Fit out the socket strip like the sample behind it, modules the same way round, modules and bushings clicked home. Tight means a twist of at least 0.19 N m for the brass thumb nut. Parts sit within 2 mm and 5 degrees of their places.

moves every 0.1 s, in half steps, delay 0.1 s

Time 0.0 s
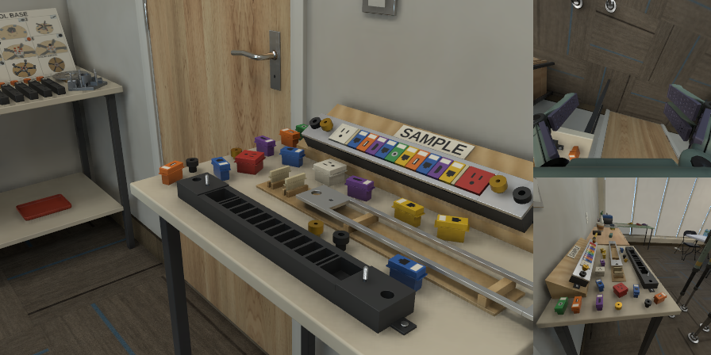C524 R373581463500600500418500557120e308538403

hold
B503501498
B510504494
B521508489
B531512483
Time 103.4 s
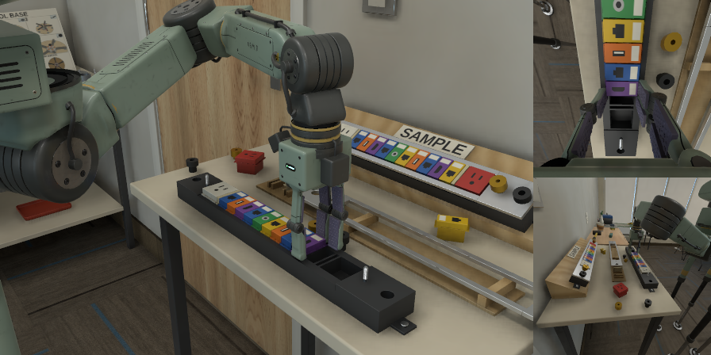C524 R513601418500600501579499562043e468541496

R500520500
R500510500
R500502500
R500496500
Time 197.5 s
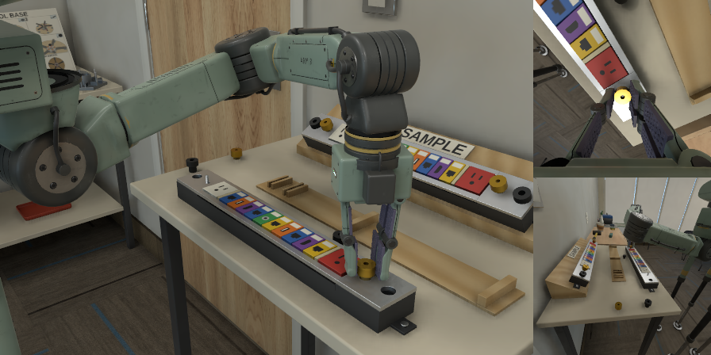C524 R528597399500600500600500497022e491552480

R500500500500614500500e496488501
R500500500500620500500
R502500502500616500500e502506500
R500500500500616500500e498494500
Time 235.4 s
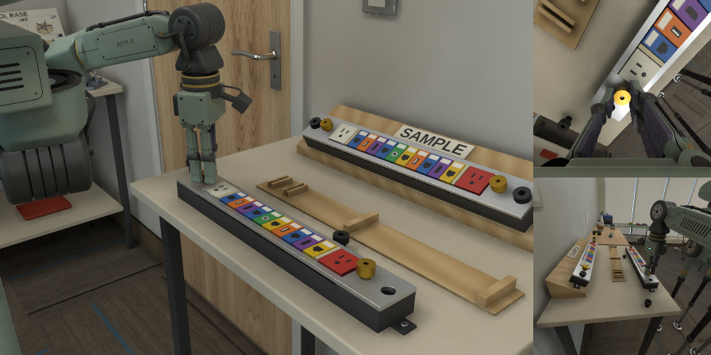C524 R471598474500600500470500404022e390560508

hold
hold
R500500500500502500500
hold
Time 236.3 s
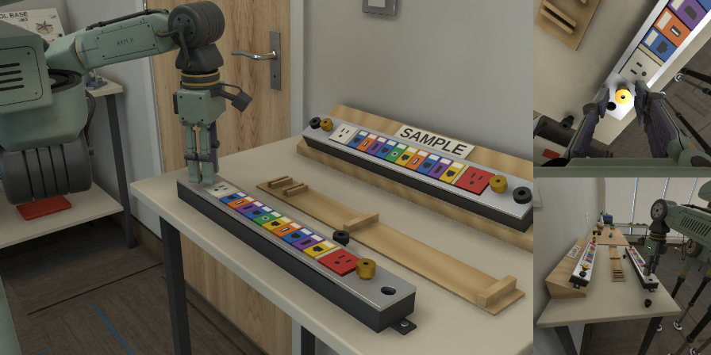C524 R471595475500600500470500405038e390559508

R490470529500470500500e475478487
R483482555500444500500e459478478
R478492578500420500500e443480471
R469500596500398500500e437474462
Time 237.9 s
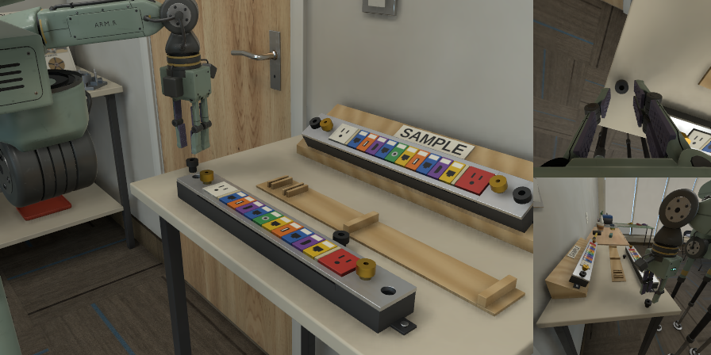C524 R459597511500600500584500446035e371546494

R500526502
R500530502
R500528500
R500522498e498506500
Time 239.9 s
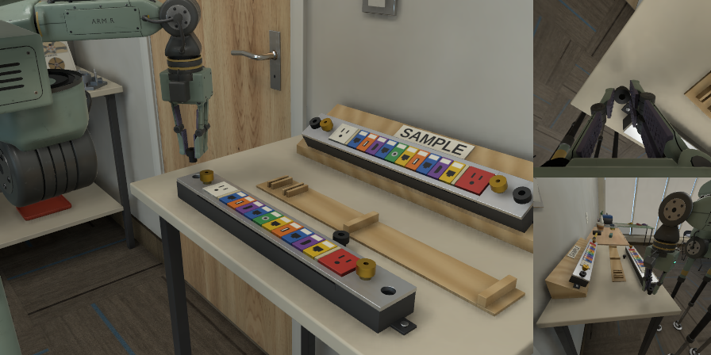C524 R461595501501600501599500484022e371541492

R516476419498402500500e516494509
R515492425498410500500e520520524
R511508445498434498500e514512516
R507514464498456498500e508510510
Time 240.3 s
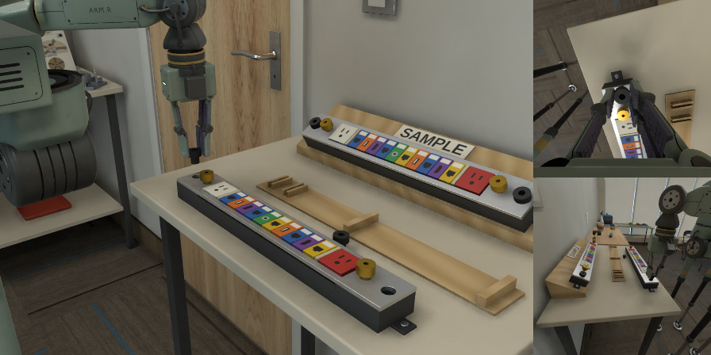C524 R464591484500600501585499552022e374536493

R503512483498478500500e507516513
R501508496498492500500e505524515
Re504518509
R500502500
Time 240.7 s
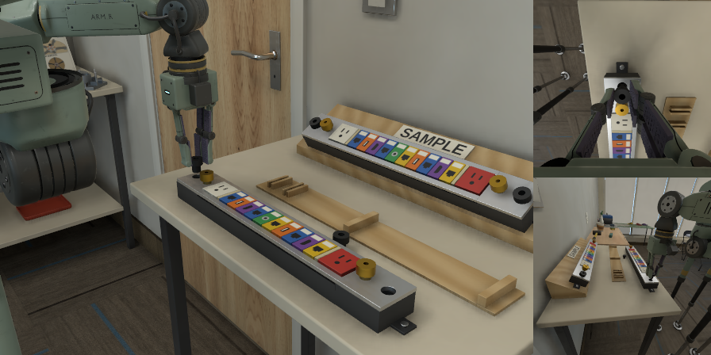C524 R465593482500600500580500561022e375539495

hold
hold
R498506502
R497512505
R497514503
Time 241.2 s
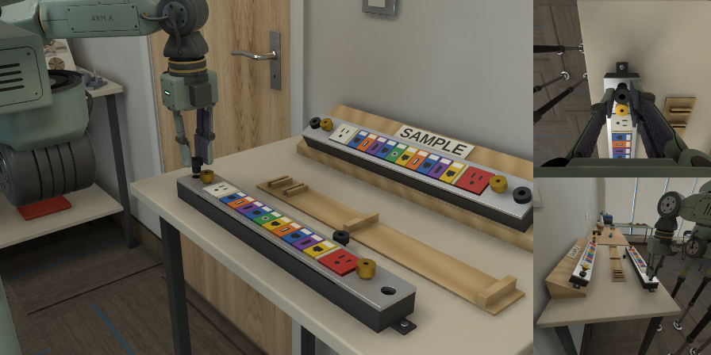C524 R465594482500600500580500560022e375541495

R498514502
R500514500
R502516500
R500522500
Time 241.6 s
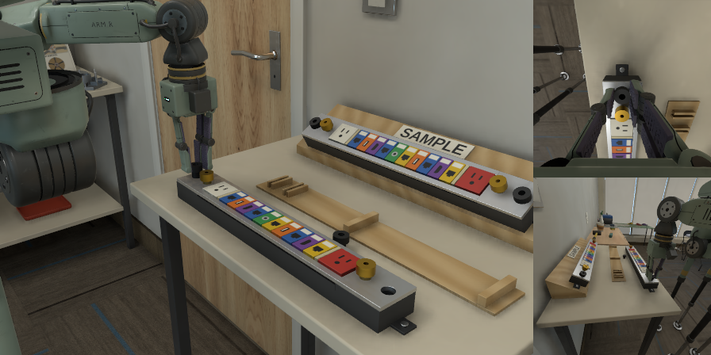C524 R464596482501600500580500560022e375542495

R500522500
R500524500
R500532500
hold
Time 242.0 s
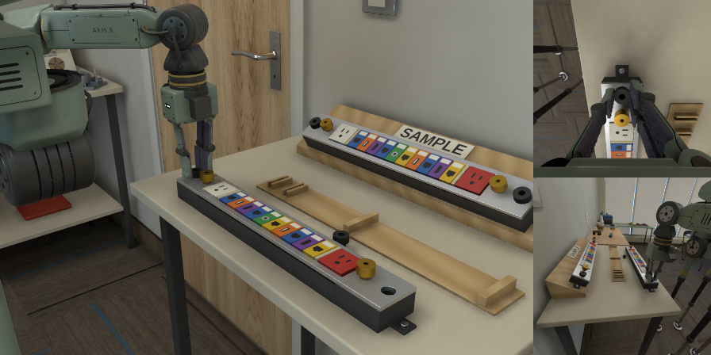C524 R464599482501600500579499561022e375544496

hold
R500518502e500496498
R500508502e500494498
R500500502
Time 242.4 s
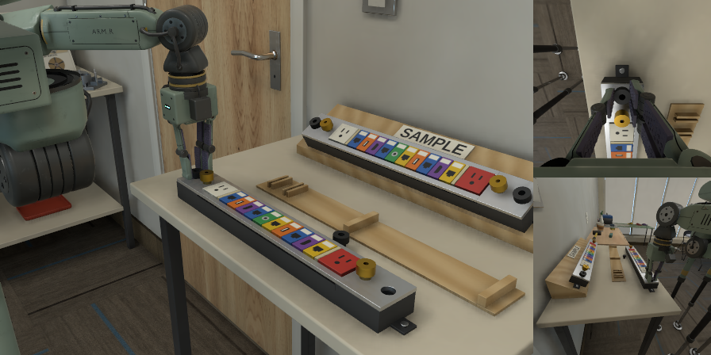C524 R464599482501600500580500561022e375543496

R500496502
R500494502
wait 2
R500496502
R500500502500500500514
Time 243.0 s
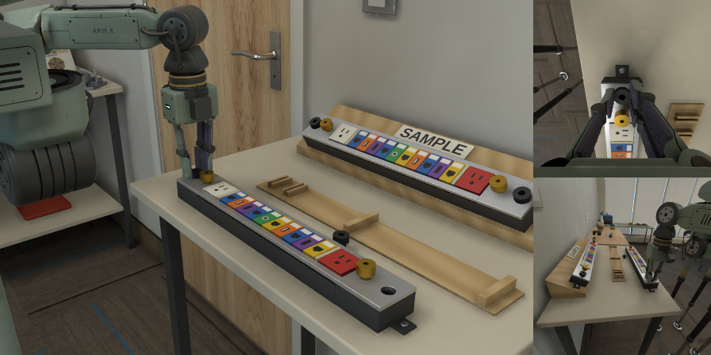C524 R464599482501600500580500560022e375543496

hold
hold
hold
hold
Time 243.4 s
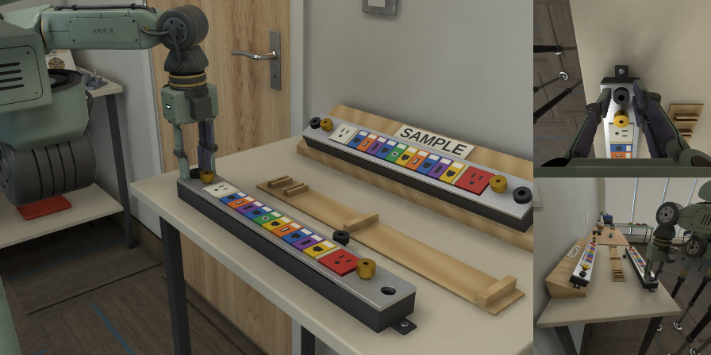C524 R464599482501600500580500561036e375543496

hold
R500498500
R500490500
R500480498
R509472492500508502500
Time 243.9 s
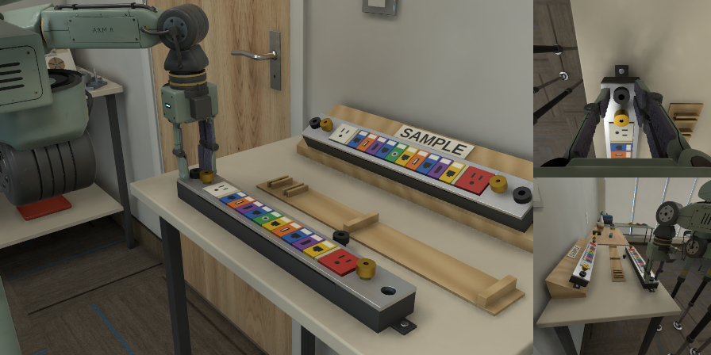C524 R465598482501600499580500560036e375543496

R521468481502516500500
R542478465500530500500e554482523
R559490449500546500500e581482534
R580498432500560500500e615486543
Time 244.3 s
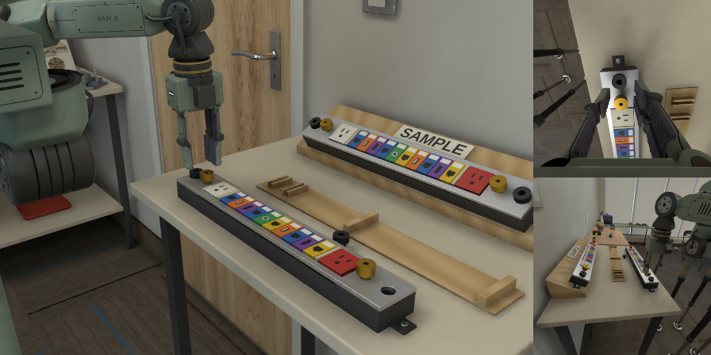C524 R471592477500600500588500547036e386539501

R590502424500568500500e636492543
R597502416500574500500e652492533
R599500416500574500500e656494520
R599500416500574498500e655500506
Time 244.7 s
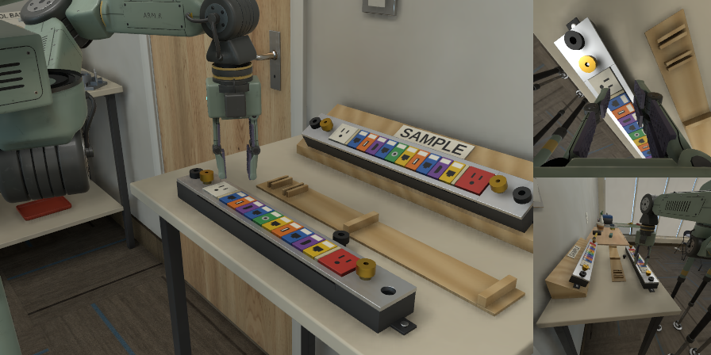C524 R487593463500600500600500506036e408537507

R597500418500572498500e648504495
R595500418500572498500e643508482
R595500417500574498500e641512470
R587506426500566498500e622516466
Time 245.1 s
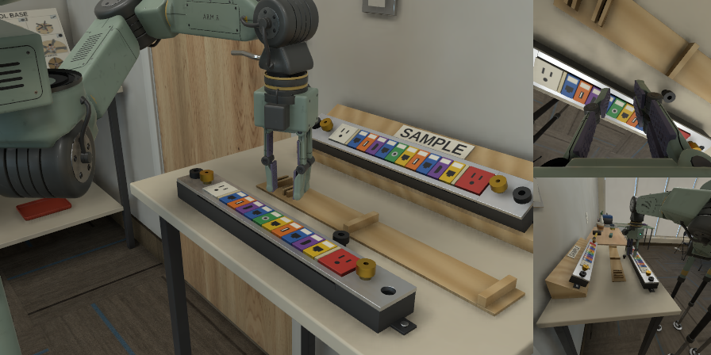C524 R507592446500600500589501455036e440537506

R570512442500552498500e593518468
R551518459500538498500e566518476
R531520475500524498500e538516486
R514514489
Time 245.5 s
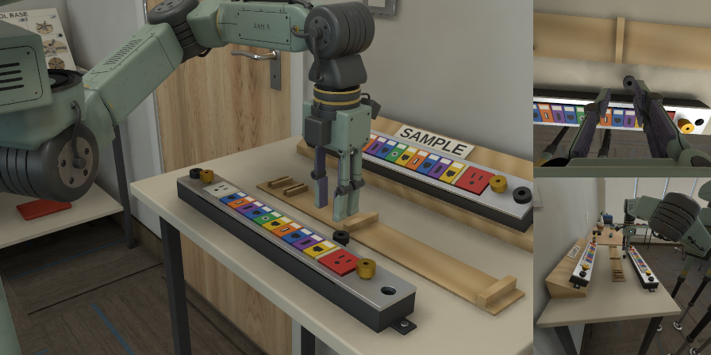C524 R522595433500600501564501423036e462541499

hold
hold
hold
R502508502
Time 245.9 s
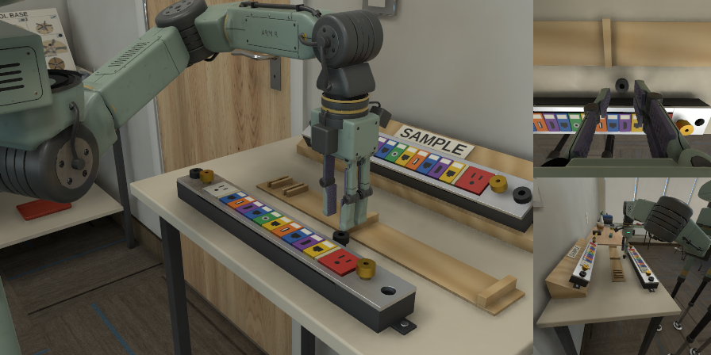C524 R524596432500600500561500420036e464542499

R502518502
R500526502
R500530502
R500528502
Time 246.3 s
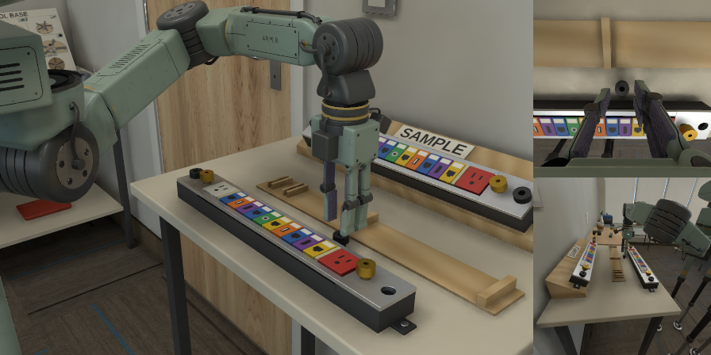C524 R524599432500600500561500421036e464544499

R500524500
R500518500
R500510500500500500476e500500500
Re498496500
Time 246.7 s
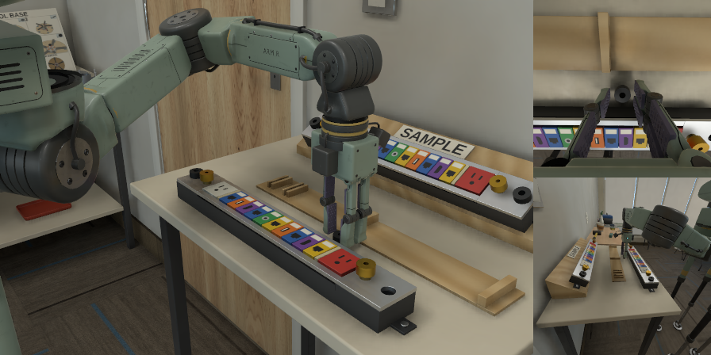C524 R524605432500600500561500421036e465546500

R500500500
hold
hold
hold
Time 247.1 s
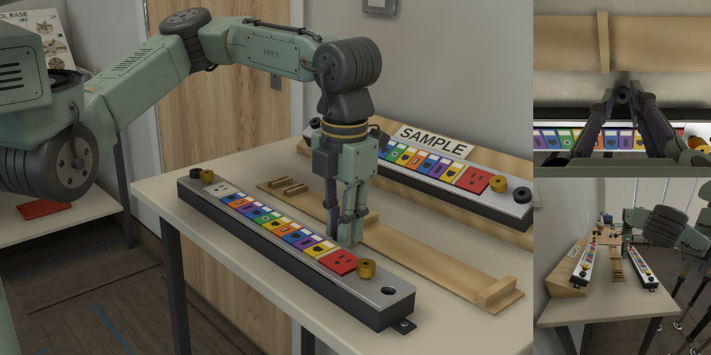C524 R524605432500600500561500421023e465546500

hold
hold
R500498500
R500490498500502500500
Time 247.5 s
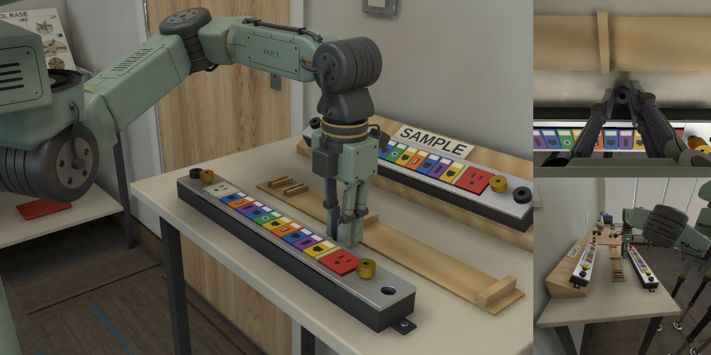C524 R524605432500600500561500421022e465546500

R501476494500506500500
R507454474500522500500
R512432452500542500500e534472468
R516424423500566500500e559474449
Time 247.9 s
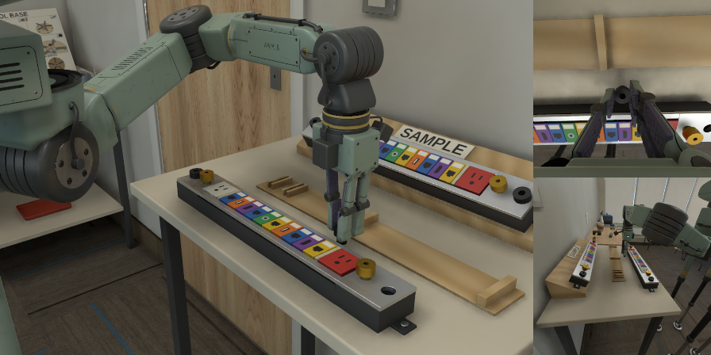C524 R525600430501600500555500416022e466545498

R522426399500586500500e578482432
R524448382500600500500e591498419
R526478380500602500500e590512415
R522514393500592500500e578526424
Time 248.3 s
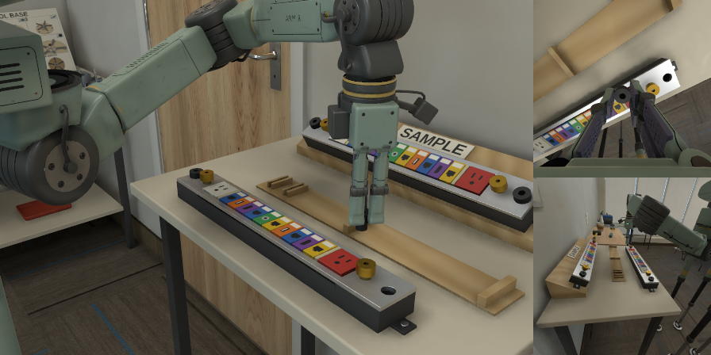C524 R530585407500600500491500400022e486541481

R517542419500572500500e557532443
R510542451500544498500
R505528474498524498500
R502516491
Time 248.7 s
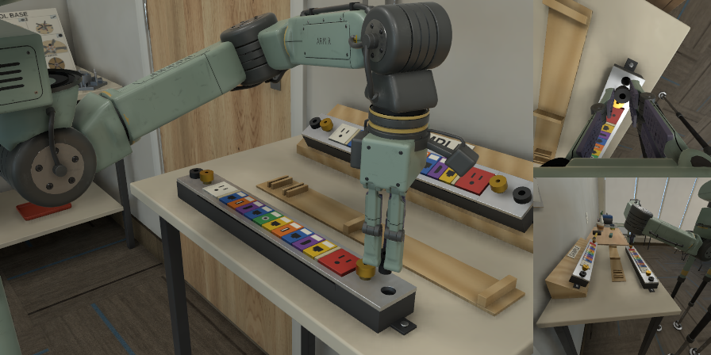C524 R533591393500600501449501414022e494546472

R502510500
hold
hold
hold
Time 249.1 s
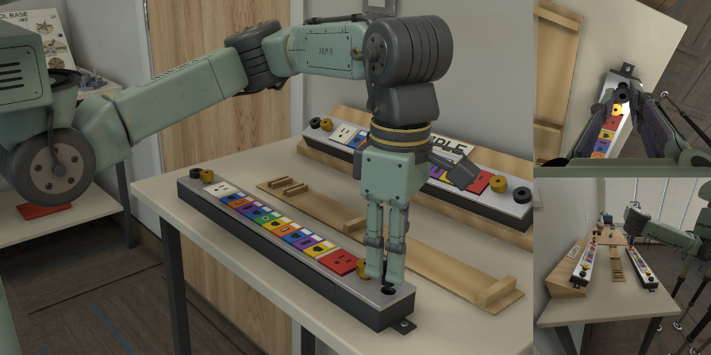C524 R534593392500600500446500416022e495548472

R500506500
R500512498
R500514498
R502514500
R500514500
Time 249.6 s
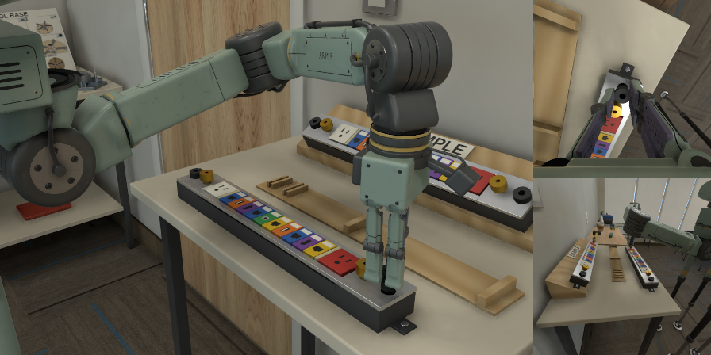C524 R534595391500600500446500416022e496549472

R500518500
R500520500
R500522500e498502502
R500524500e498502502
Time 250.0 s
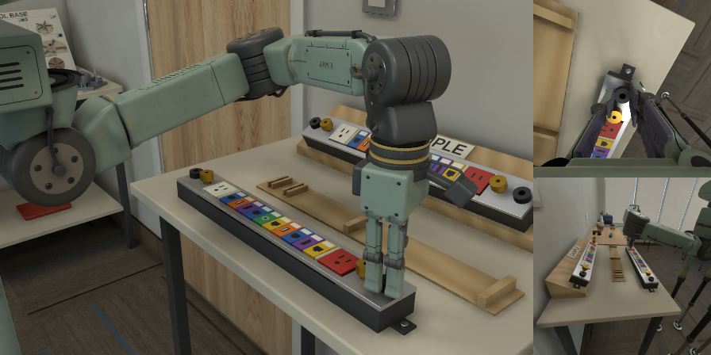C524 R534599391500600500446500416022e496550473

R500530502e501514504
Re502514502
hold
R500520500
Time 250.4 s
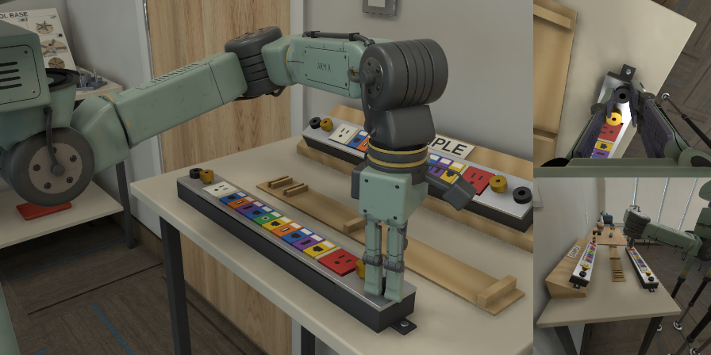C524 R534599391501600499446500416022e495550473

R500510500
R500502500
R500496500
hold
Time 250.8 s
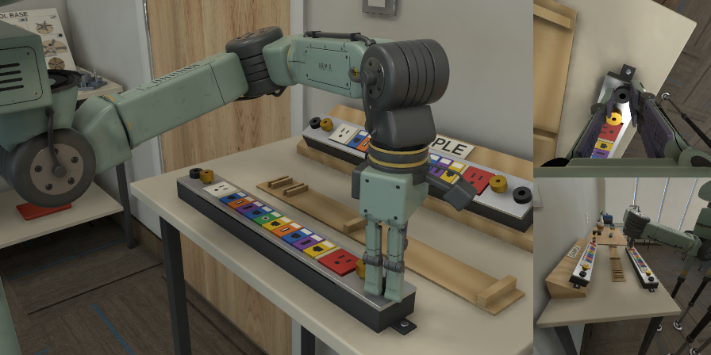C524 R534599391501600500446500416022e495550473

hold
R500498500
R500500500500500500514
hold
R500502502
hold
